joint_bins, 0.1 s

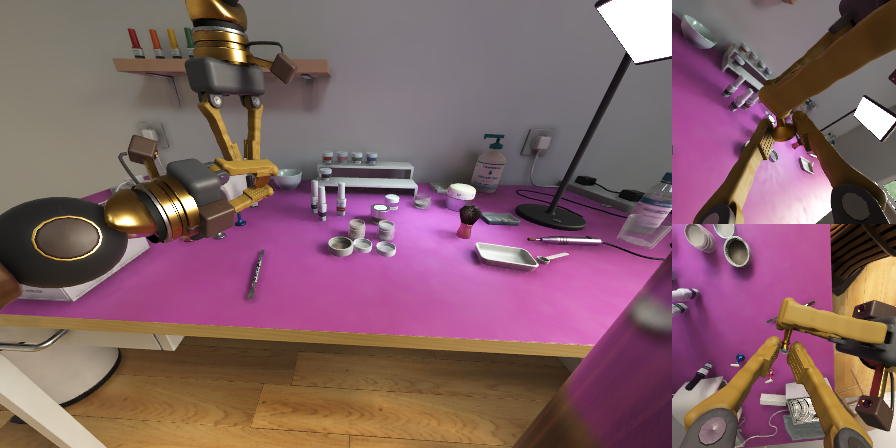R joints 136 11 21 92 -30 -51 10, 511 -191 208, 0 0 -100, -31 95 0, 11. L joints 55 11 101 88 79 2 41, 478 -203 182, 29 -96 0, -40 -12 91, 23. Torso joints 436. Camera 157 -61 283, 65 -60 -47, -67 -74 1

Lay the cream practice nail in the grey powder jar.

128 128 128 128 128 128 128 17 128 128 128 128 128 128 128 28 128
